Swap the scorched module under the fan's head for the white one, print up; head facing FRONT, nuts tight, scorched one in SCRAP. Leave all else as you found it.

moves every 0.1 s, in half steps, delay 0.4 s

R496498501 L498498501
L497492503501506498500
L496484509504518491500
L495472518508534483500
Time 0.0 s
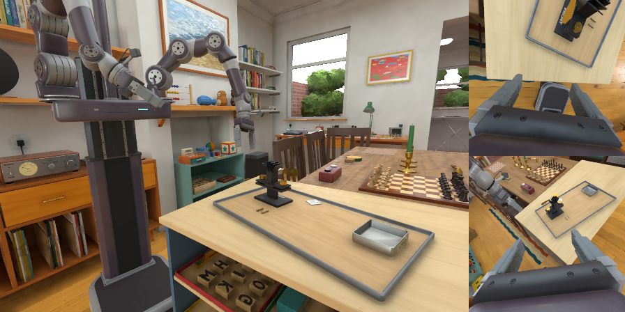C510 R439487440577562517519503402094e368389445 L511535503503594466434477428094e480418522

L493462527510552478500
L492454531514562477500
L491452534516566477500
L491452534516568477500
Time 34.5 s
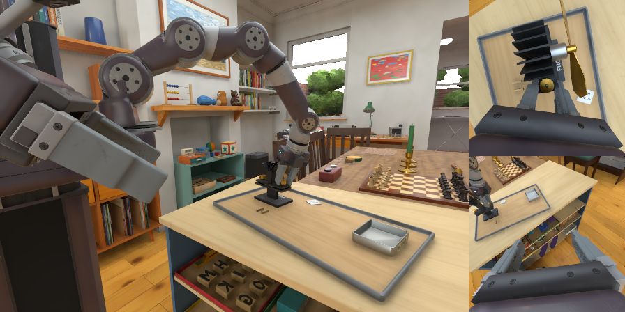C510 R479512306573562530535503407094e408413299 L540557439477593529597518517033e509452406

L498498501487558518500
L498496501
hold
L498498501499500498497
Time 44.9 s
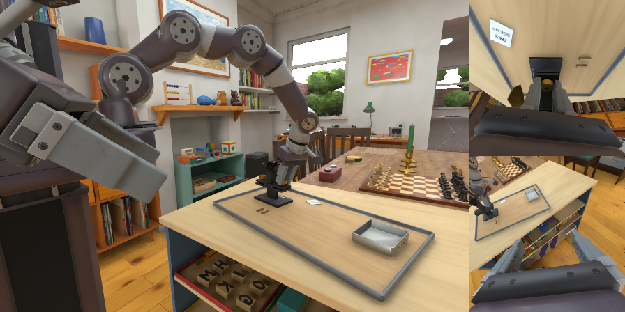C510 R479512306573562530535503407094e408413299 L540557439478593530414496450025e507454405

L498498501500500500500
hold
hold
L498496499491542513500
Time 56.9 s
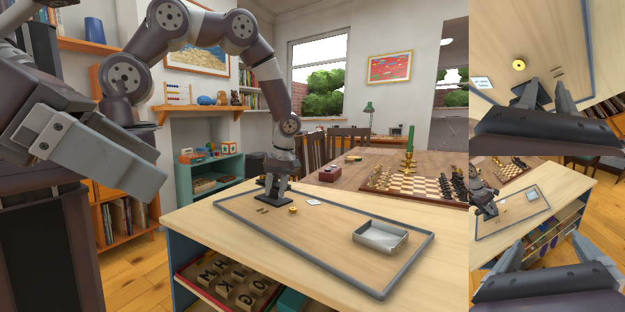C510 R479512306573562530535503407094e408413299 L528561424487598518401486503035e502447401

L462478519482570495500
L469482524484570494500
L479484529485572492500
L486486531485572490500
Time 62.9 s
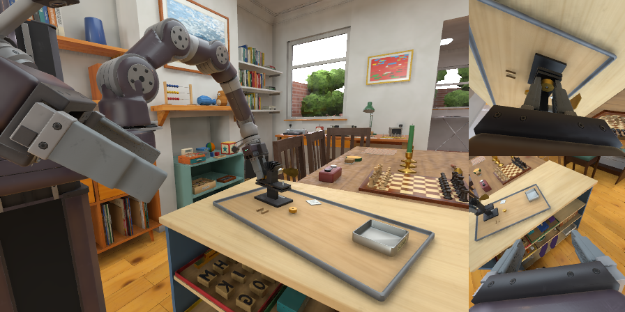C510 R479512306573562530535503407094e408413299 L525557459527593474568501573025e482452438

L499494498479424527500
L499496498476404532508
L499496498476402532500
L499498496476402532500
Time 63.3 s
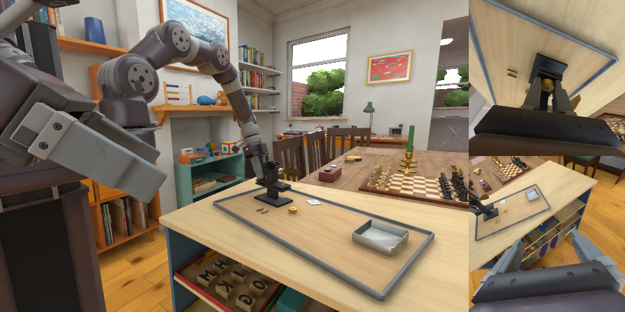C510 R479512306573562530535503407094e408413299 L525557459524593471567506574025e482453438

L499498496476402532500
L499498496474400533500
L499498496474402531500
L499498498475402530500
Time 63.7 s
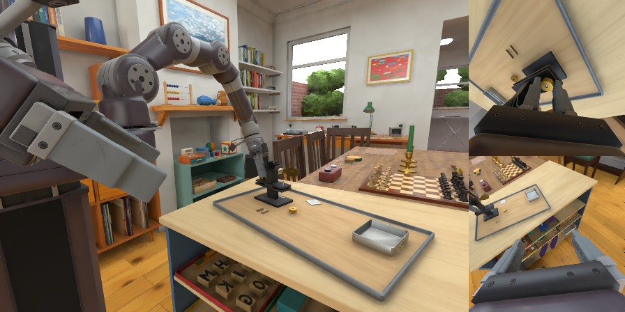C510 R478511306573562530535503407094e408413299 L525557459523593471508528596026e483452439

L499498498476402532500
L499498498477400534500
L499498498476400532500
L499498498476402532500
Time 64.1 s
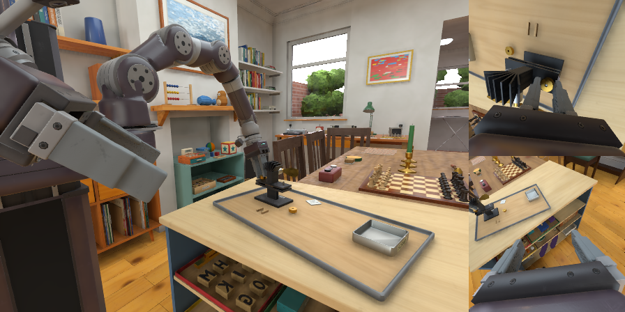C510 R478512306573562530535503407094e408413299 L525557458523593470437538568026e483452439

L499498498476402532500
L500500500476402532500
L500498500478402531500
L500498500478400531500
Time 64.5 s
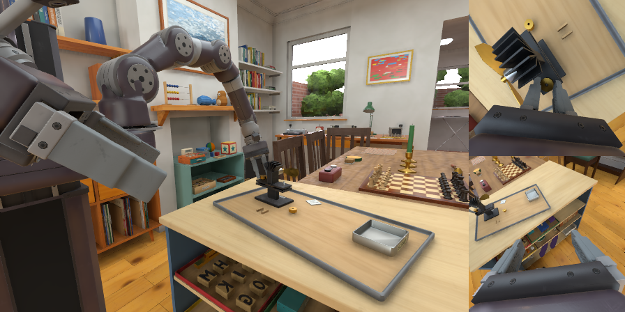C510 R478511306573562530535503407094e408413299 L525557458523593470403524501026e484451440

L499498498476402532500
L499498498476402532500
L499498498476402532500
L500496500475402530500
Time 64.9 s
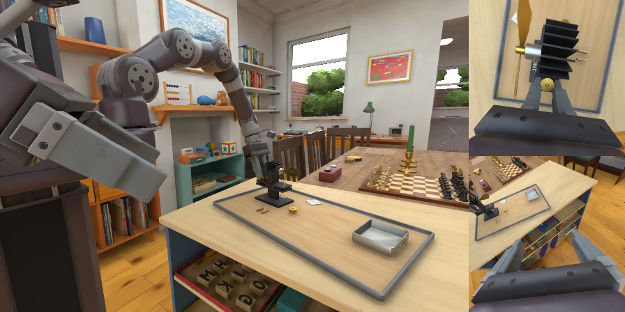C510 R479512306573562530535503407094e408413299 L525557458523593470426496433025e484451440

L500496500477406530500
L499498498482424524500
L498498499487446518500
L498498499493468510500
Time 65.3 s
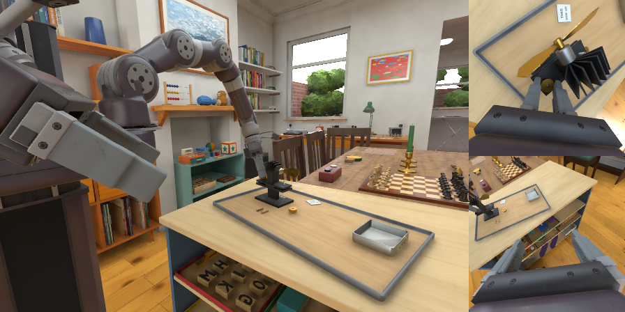C510 R478511306573562530535503407094e408413299 L525557458523593470492471404027e484451440

L498498499495484506510
L498498499499492502507
hold
hold
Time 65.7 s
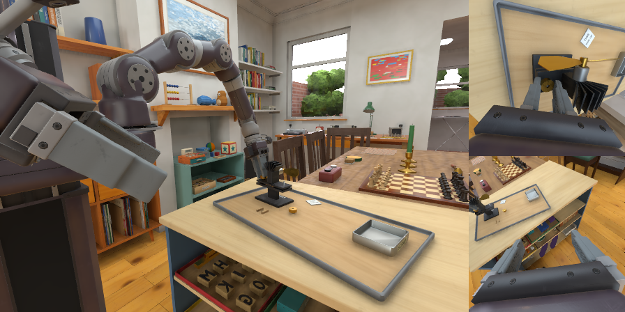C510 R479512306573562530535503407094e408413299 L525557458523593470549462421026e484450441

L499498498
hold
hold
hold
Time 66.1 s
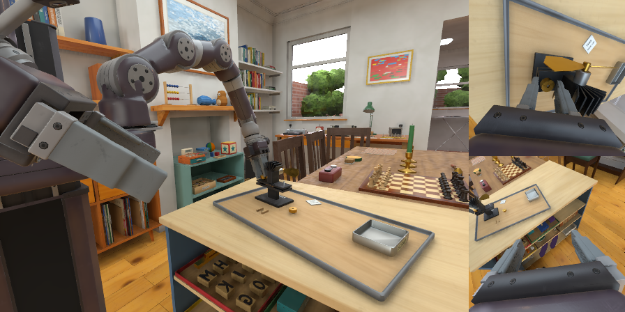C510 R479512306573562530535503407094e408413299 L525557458523593470556462426033e484450441

L499498498
L501498498501508498500
L501498498509540487500
L500498500518576476500
L500498500524596468500
L498498499524598468500
L498498499524598468500
L500496500523600466500
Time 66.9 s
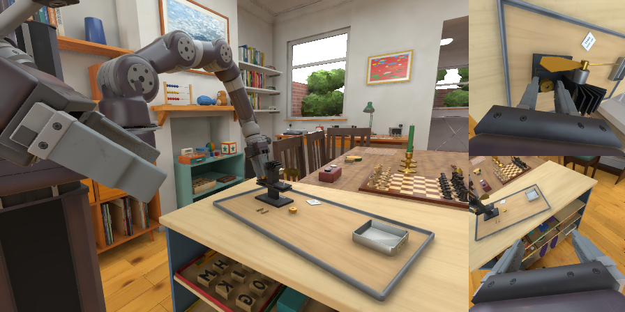C510 R479512306573562530535503407094e408413299 L526557458523593470546463419033e485450440

L500496500523600466500
L498498499524598468500
L498498499524598468500
L498498499524596468500
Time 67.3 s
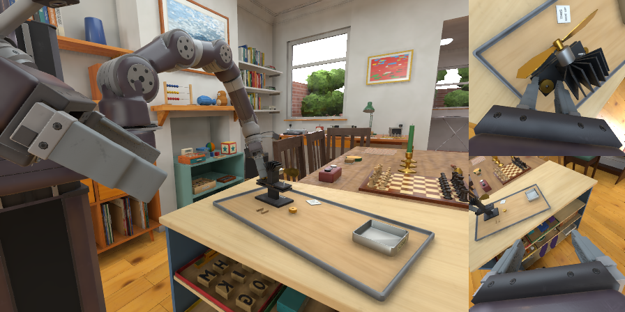C510 R479512306573562530535503407094e408413299 L526557458523593470473476407033e485451440

L499498498524598468500
L499498498524598468500
L498498499524600468500
L498498499524600468500
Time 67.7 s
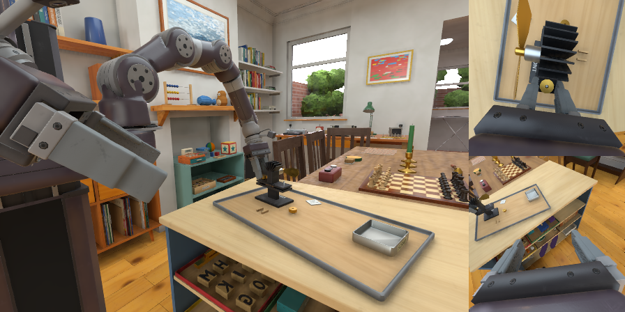C510 R479512306573562530535503407094e408413299 L526557458523593470415504448033e484451440

L499498498524598468500
Re498500501 L499498498522590469500e503500503
L498498499513558482500
L498498501
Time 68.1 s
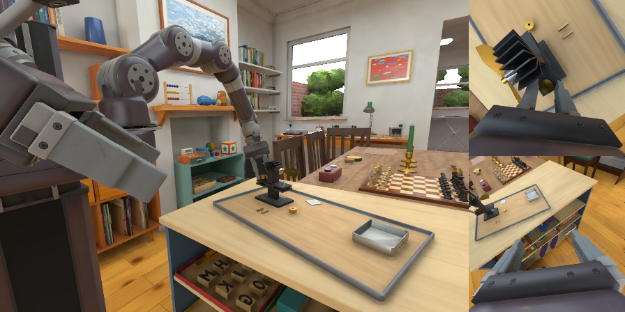C510 R479512306573562530535503407094e408413299 L526557458523593470407529520033e484452439

L500498500502504499500
L499498498500500500497
hold
L498498499500500500497
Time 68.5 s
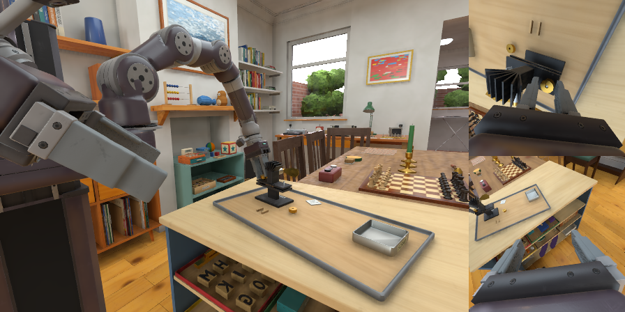C510 R479511306573562530535503407094e408414299 L525557458523593470443538573033e484452439

hold
L499498498500500500497
hold
L499498498498492501500
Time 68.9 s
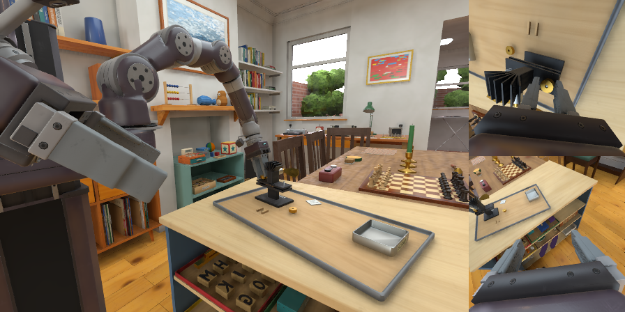C510 R479512306573562530535503407094e408414299 L526557458522593470444537574030e484452439

L499498498489456514500
L499498498481418526500
L499498498476400532500
L499496498475394534500
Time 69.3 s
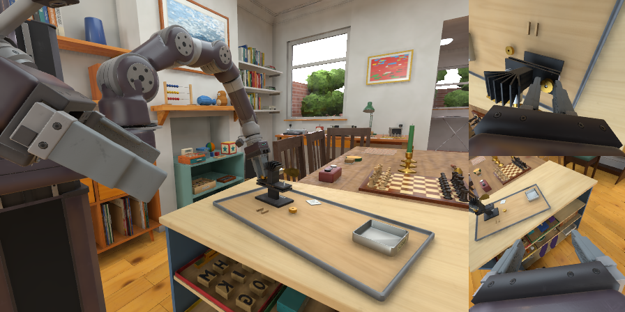C510 R478511306573562530535503407094e408414299 L526557458522593470444537574026e484452439

L499496498475394534500
L499496498475396534500
L499498498475396534500
L499500498474396533500
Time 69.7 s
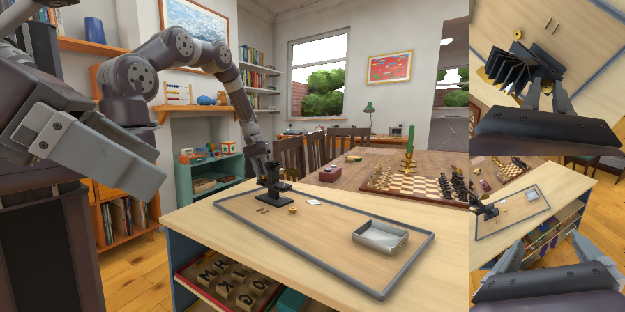C510 R479511306573562530535503407094e408414299 L526557458523593470411533533027e484451440

L499500498474394533500
L499498498475394534497
L498498499475394534508
L498498499475396534508
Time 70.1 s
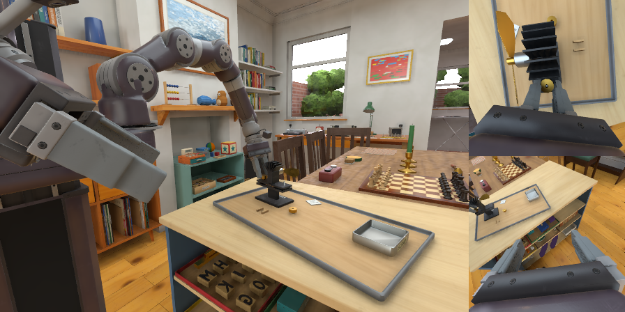C510 R478511306573562530535503407094e408414299 L526556458522593470411507456025e485451440

L498498499473396535500
L499498498474400533508
L499498498481422526500
L499498496487444518500
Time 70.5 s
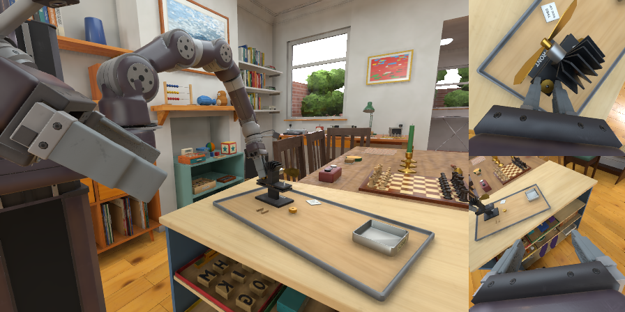C510 R479512306573562530535503407094e408414299 L526557458523593471470478407026e485450440

L499498496493468510500
L499498498497484505510
L499498498499492502507
hold
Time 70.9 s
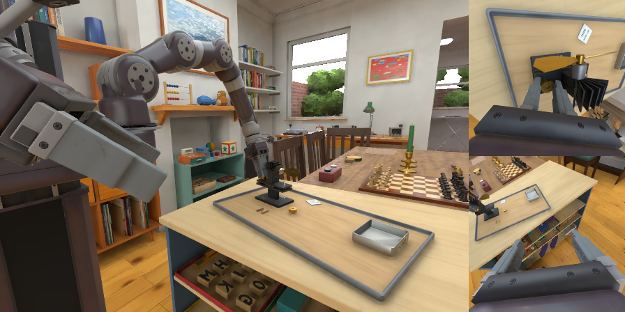C510 R478511306573562530535503407094e408414299 L526557458523593470541463417027e485450441

hold
hold
hold
L498498499511542486500
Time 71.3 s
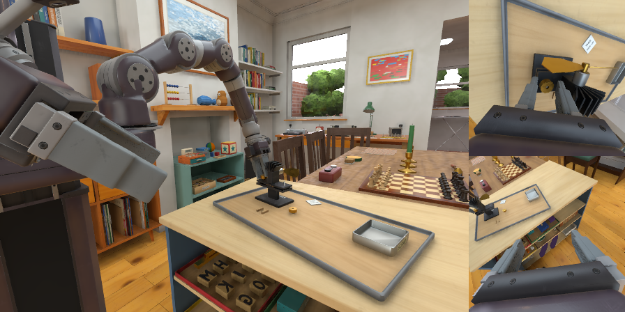C510 R479512306573562530535503407094e408414299 L526557458523593470556463426033e485450441

L498498499519582474500
L498498501524598468500
L498498501524596468500
L498498499524598468500
L498498499524600468500
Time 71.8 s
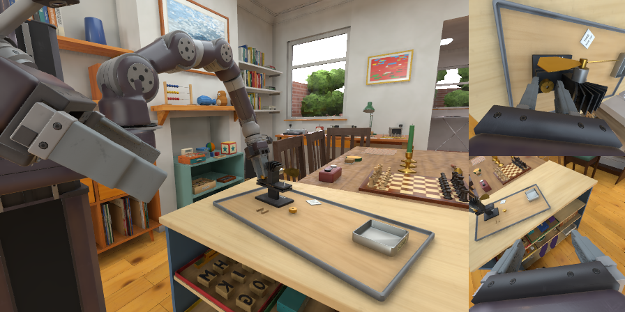C510 R479512306573562530535503407094e408414299 L526557458523593470538464415033e485450441

L499498498524600468500
L500496500524598468500
L498498499524598468500
L498498499524598468500
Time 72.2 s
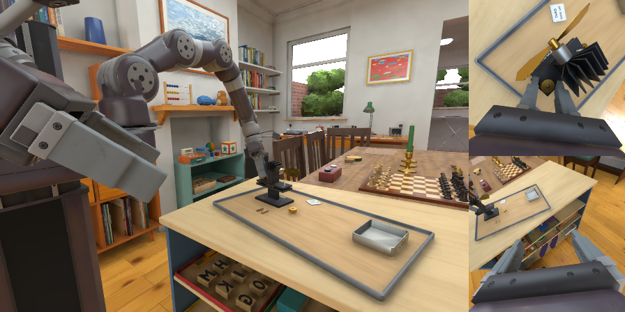C510 R479512306573562530535503407094e408414299 L525557458523593470464480409033e485450440

L498498499522598469500
L500496500524600468500
L499498498524598468500
L499498498524598468500
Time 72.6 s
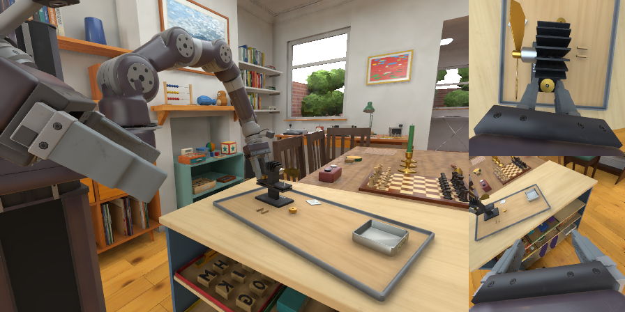C510 R479512306573562530535503407094e408414299 L526557458523593471411508456033e484451440

L498498499524598468500
L498498501524598468500
L498498499524598468500
L499498498524600468500
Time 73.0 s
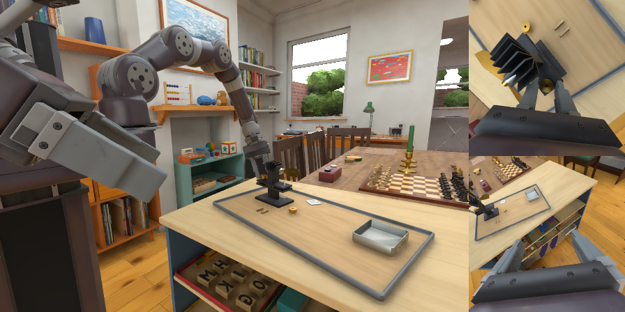C510 R479512306573562530535503407094e408414299 L526557458523593470410531529033e484451439

L499498498524598468500
L499498498524598468500
L498498499524598468500
L498498499524598468500
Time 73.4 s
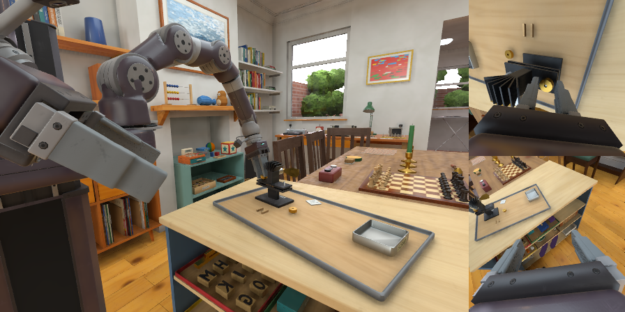C510 R479512306573562530535503407094e408414299 L526557459523593471462536585033e483452439

L498498499524596468500
L499498498523590470500
L500496500513558482500
hold
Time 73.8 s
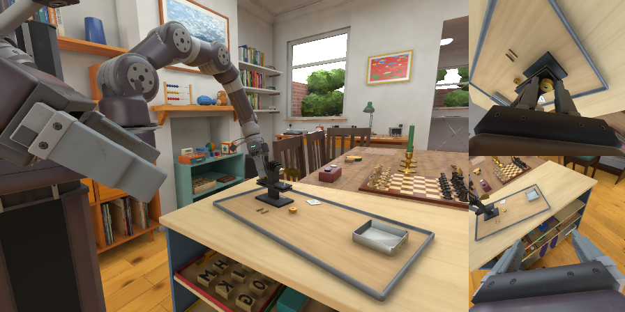C510 R479512306573562530535503407094e408414299 L526557458523593470537520591033e483453438

hold
L498498499502500499497
hold
L499498498500500500497
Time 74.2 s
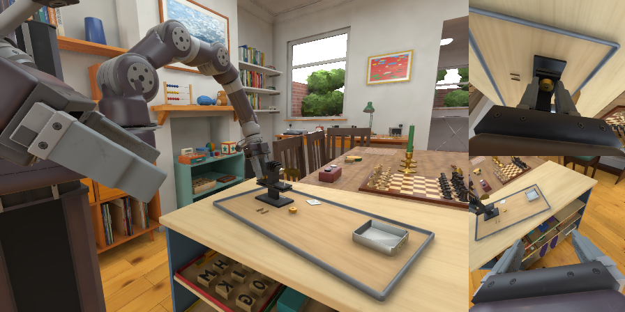C510 R479512306573562530535503407094e408414299 L526557458523593470580500561033e483454438

hold
L500498500500500500497
hold
L498498501500500500497
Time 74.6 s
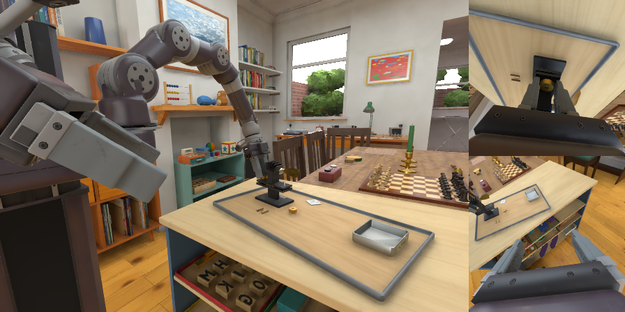C510 R479512306573562530535503407094e408414299 L525557458523593470580500560027e483453438

hold
L499498498499492502500
L499498498491458513496
L499498498480420525508
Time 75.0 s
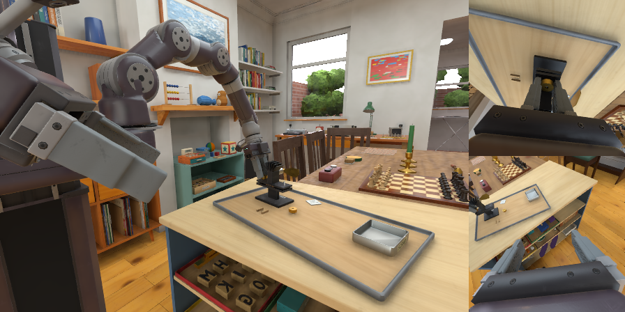C510 R478512306573562530535503407094e408414299 L526557458523593470580500560025e483454438

L497498497474402533500
L499496498473398535508
L499496498475396534508
L499498498474398533500
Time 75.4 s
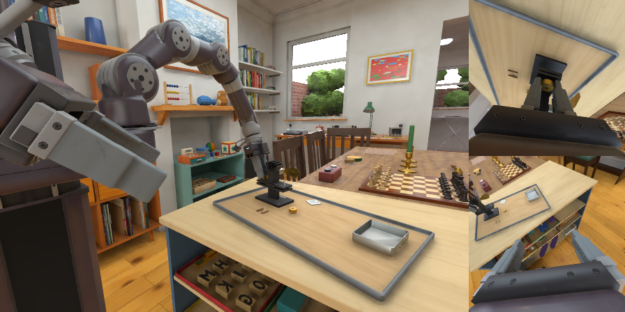C510 R479512306573562530535503407094e408414299 L526557458523593471565507575025e483453438

L499498498474396533508
L499498498474398533500
L499498498475398534500
L499498498475398534500
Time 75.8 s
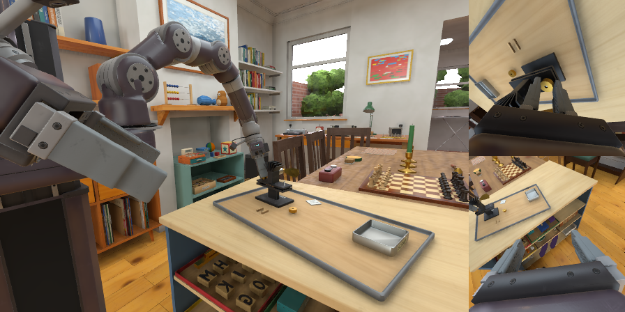C510 R478511306573562530535503407094e408414299 L526556458523593471492532595027e483452438

L499498496476398532500
L499498498476398532500
L499498498474398533500
L499498498475396534500
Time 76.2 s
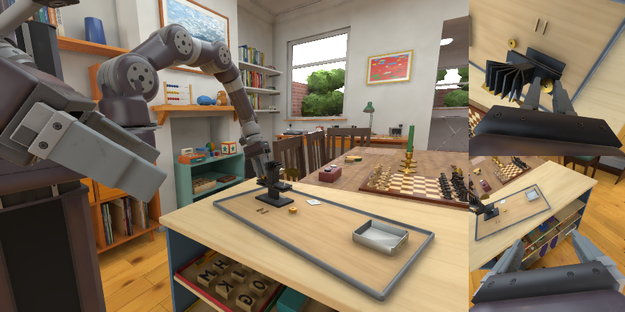C510 R478511306573562530535503407094e408414299 L526556458522593470424536554027e484452439

L499498498477398534500
L499498498476398532500
L499498498476396532500
L498498499474396533500
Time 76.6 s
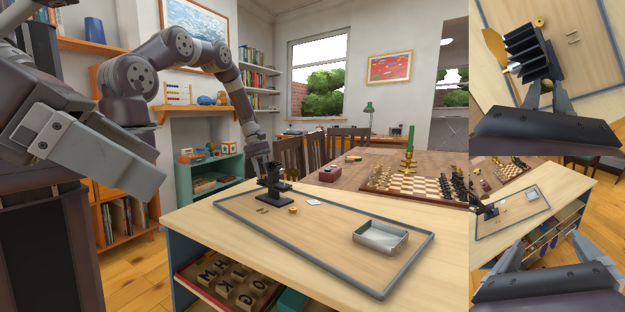C510 R478511306573562530535503407094e408414299 L526557458523593470404517480026e484451440

L498498499474398533500
L498498499475398534500
L498498499475398534500
L498498499476402532500
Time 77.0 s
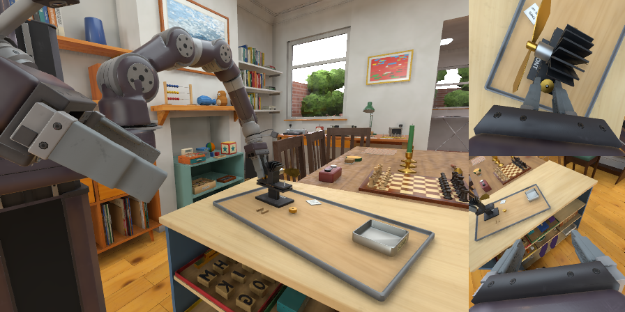C510 R479512306573562530535503407094e408414299 L526557458523593471444488418026e484451440

L500498500482422524500
L500498500487446518500
L498498501493468510500
L498498499495482506510
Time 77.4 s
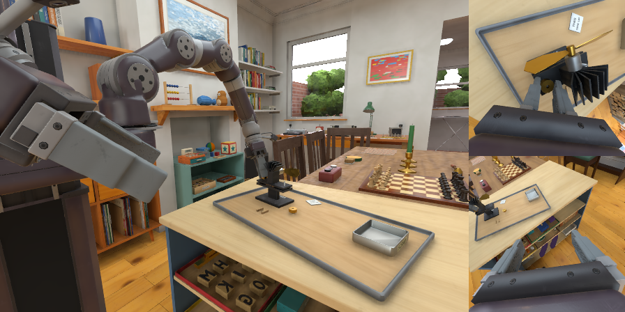C510 R479512306573562530535503407094e408414299 L526557458523593470520465408027e485450440

L498498499499492502507
hold
hold
L499498498
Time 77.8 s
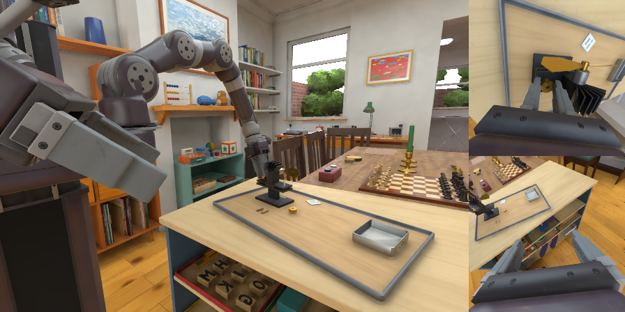C510 R479512306573562530535503407094e408414299 L526557458523593470554462425026e485450441

hold
hold
hold
hold
hold
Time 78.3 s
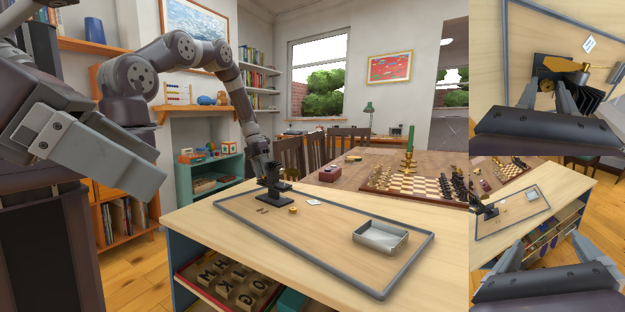C510 R479512306573562530535503407094e408414299 L526557458523593470556462426036e485450440

L498498499511540486500
L498498501519582474500
L498496501524598468500
L498498499524596468500
L499498498524598468500
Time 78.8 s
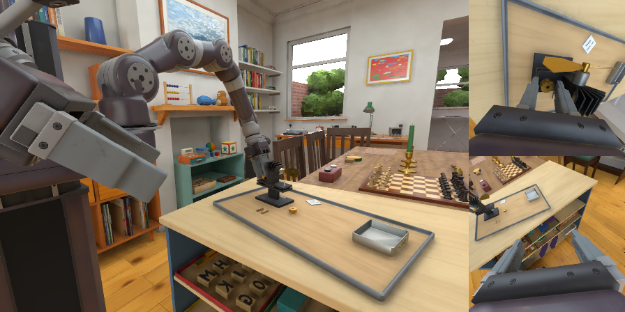C510 R479512306573562530535503407094e408414299 L526557458523593470553462424033e485450440

L499498498524600468500
L498498501524598468500
L498498501524598468500
L498498499524598468500
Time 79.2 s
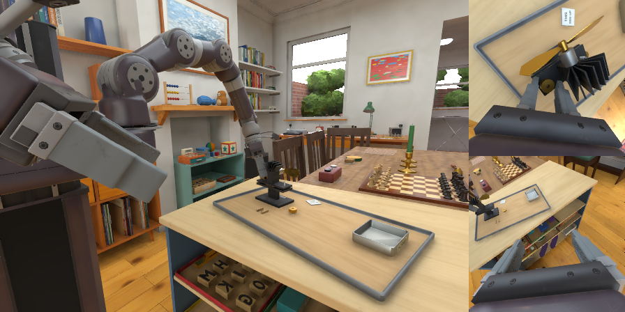C510 R479512306573562530535503407094e408414299 L526557458523593470482474405033e484451440

L499496498523598466500
L499498498524598468500
L498498499524598468500
L498498499524598468500
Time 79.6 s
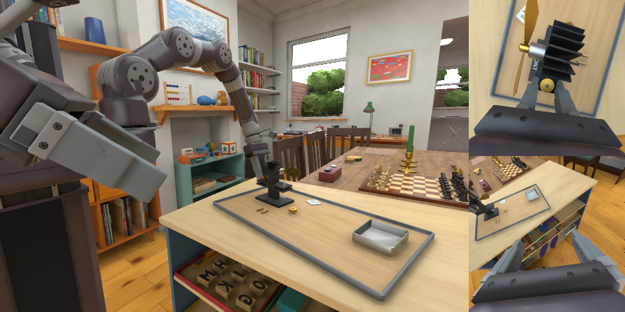C510 R479512306573562530535503407094e408414299 L526557458523593470420501441033e484451440

L499498498524598468500
L499498498524600468500
L499498498524598468500
L498498499524598468500
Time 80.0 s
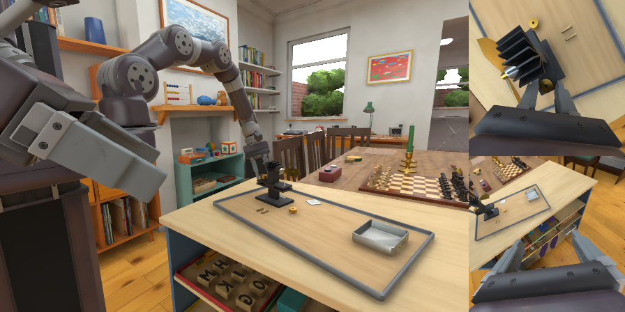C510 R479512306573562530535503407094e408414299 L526557458523593470404527510033e484451439

L498498501524598468500
L498496501524598468500
L499498498524598468500
L499498498524598468500
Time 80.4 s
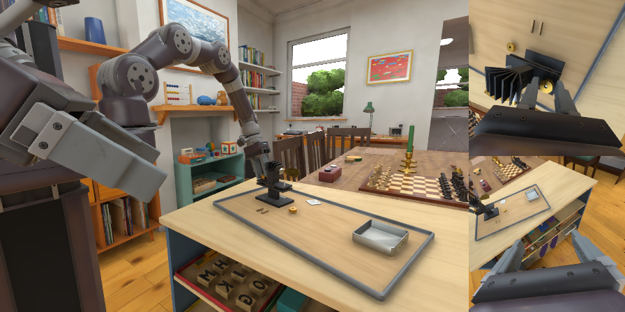C510 R479512306573562530535503407094e408414299 L526557458523593470445538575033e483452439

L498498499524598468500
L498498499524598468500
L498498499523592470500
L500498500515558481500
